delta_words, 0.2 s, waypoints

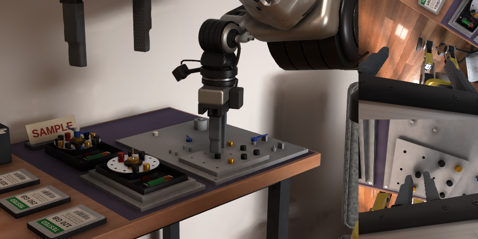R 72 371 1080, 0 100 0, 33 0 94, 22. L -85 124 733, 0 100 0, 57 0 82, 110. Base. Camera 1266, 0 28 96, 100 1 0

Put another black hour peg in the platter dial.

R down 7 B500500500
